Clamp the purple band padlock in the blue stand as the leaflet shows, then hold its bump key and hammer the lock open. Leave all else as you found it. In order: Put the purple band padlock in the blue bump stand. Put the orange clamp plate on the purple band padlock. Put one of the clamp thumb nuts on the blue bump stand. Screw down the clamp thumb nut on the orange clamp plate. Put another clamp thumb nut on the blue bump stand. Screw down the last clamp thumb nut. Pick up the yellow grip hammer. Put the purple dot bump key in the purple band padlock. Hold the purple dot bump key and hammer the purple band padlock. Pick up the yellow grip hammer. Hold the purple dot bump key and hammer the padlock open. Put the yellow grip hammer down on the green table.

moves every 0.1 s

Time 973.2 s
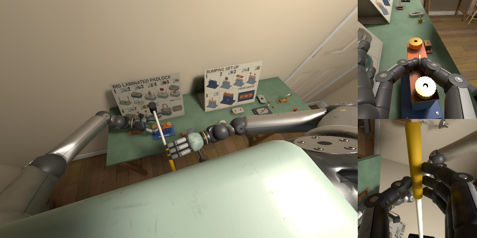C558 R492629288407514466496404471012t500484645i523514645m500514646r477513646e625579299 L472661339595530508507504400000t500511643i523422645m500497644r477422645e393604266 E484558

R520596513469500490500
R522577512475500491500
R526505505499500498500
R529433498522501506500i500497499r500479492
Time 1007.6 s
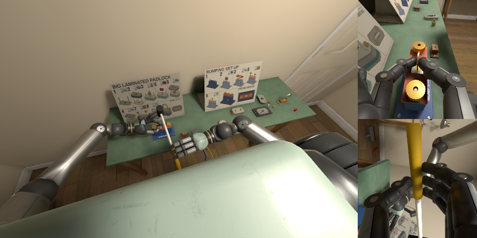C558 R497627289408516465494404472011t500484645i523514646m500514646r477513646e618609264 L472659337591531528528503404000t500509644i523410638m500494647r477410638e388611248 E484558

R497526497491500497500
R495543502485500496500
R498521501493500498500
R500504499 Lt500498499i500499500m500506497
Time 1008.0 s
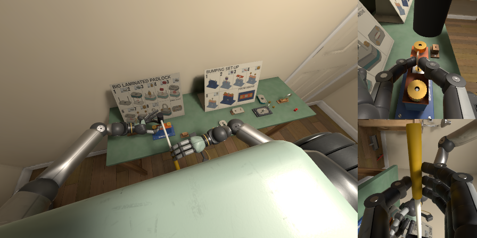C558 R496639288408515463489401487012t500483645i523514646m500513646r477513646e615612264 L472659337591530528528503404000t500509644i523410638m500494647r477410638e389611247 E484558

hold
hold
hold
R497475499509501502500
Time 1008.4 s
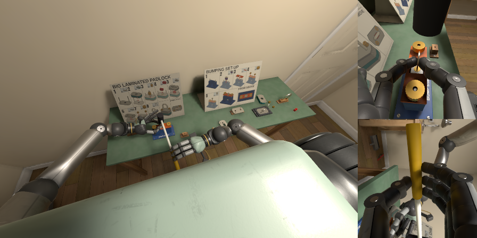C558 R496638289408516463489402485012t500483645i523514646m500513646r477512646e615612264 L472659338591531528528503404000t500510645i523409638m500494647r477410638e389611248 E484558

R495453498516501504500
R496458496515500504500
R498474498509500503500e501498499
R498482500506500503500
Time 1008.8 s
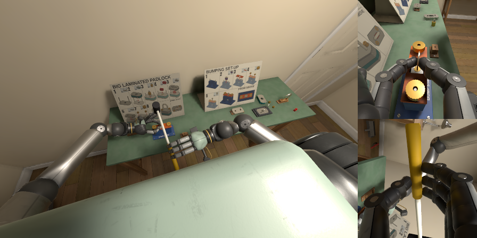C558 R494623288407518467494406467012t500483645i523514646m500513646r477513646e619609263 L472659338591531528528503404000t500510645i523409638m500494647r477410638e389611248 E484558

R498483501506500503500
R498483500506500503500
R498482500506500502500
R498482500506500502500
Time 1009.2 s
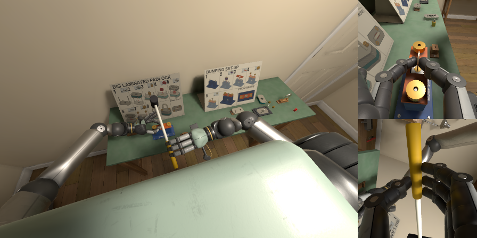C558 R494615289407518468497409460012t500483645i523514645m500513646r477513646e619608264 L472659338591531528528503404000t500510645i523409638m500494647r477410638e389611248 E484558

R497482500506500503500
R498483500506500503500
R498482500506500502500
R498483500506500502500
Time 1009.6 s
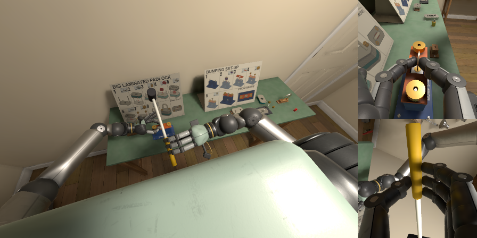C558 R492608290406517470499412452012t500483645i523514645m500513646r477513646e619608266 L472659338591531528528503404000t500510645i523409638m500494647r477410638e389611248 E484558

R498482499506500502500e497503505
R498485499505500502500t500522490i500489496m500488495e476524493
R499490500504500502500e458539484
Re469526489
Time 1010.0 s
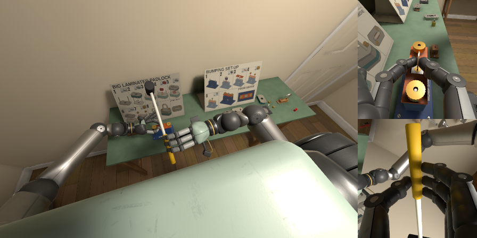C558 R492603290406516471502415447012t500483645i523514646m500513646r477513646e610616263 L472659338591531528528503404000t500510645i523409638m500494647r477410638e389611248 E484558

hold
hold
hold
hold
